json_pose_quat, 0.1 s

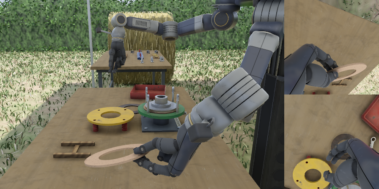R 619 -186 219, 17 77 -61, -9 -60 -79, 24, tips 15 28 124, 24 67 126, 7 67 125, -10 40 66, -22 39 60. L 499 526 158, 83 -52 -20, 17 -11 98, 0, tips 16 -41 124, 24 -53 126, 6 -56 124, -10 -43 56, -22 -42 51. Base. Camera 509 987 424, -3 -96 -28, -100 3 -1
{"right": {"position": [0.619, -0.186, 0.219], "rotation": [0.438, -0.894, 0.076, -0.055], "gripper": 0.024, "thumb": [0.015, 0.028, 0.124], "index": [0.024, 0.067, 0.126], "middle": [0.007, 0.067, 0.125], "ring": [-0.010, 0.040, 0.066], "little": [-0.022, 0.039, 0.060]}, "left": {"position": [0.499, 0.526, 0.158], "rotation": [0.552, 0.678, 0.377, 0.307], "gripper": 0.000, "thumb": [0.016, -0.041, 0.124], "index": [0.024, -0.053, 0.126], "middle": [0.006, -0.056, 0.124], "ring": [-0.010, -0.043, 0.056], "little": [-0.022, -0.042, 0.051]}, "base": [0.000, 0.000, 0.000]}

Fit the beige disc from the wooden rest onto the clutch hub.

{"right": {"position": [0.622, -0.188, 0.217], "rotation": [0.439, -0.894, 0.077, -0.055], "ring": [-0.010, 0.040, 0.065], "little": [-0.021, 0.039, 0.059]}, "left": {"position": [0.502, 0.524, 0.158], "rotation": [0.551, 0.678, 0.377, 0.307], "thumb": [0.020, -0.067, 0.111], "index": [0.020, -0.038, 0.119], "middle": [0.006, -0.048, 0.120]}, "base": [0.001, 0.000, -0.003]}
